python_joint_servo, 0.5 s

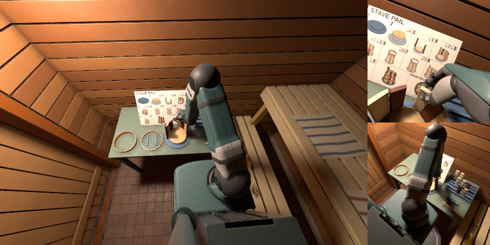R joints -16 50 123 -35 33, 541 170 946, 7 36 -93, 99 -17 1, 6, tips 15 34 125, 24 56 125, 6 55 125. Torso joints 807. Base. Head -4 58. Camera 9 168 1744, 53 -4 -85, -7 -100 0
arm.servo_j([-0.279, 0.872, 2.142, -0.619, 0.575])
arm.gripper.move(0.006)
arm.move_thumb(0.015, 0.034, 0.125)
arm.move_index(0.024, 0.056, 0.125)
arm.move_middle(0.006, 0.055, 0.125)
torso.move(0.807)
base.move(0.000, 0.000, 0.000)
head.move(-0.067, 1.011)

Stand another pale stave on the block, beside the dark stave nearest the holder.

arm.servo_j([-0.282, 0.879, 2.146, -0.630, 0.577])
arm.gripper.move(0.000)
arm.move_thumb(0.015, 0.038, 0.123)
arm.move_index(0.023, 0.054, 0.124)
arm.move_middle(0.006, 0.053, 0.124)
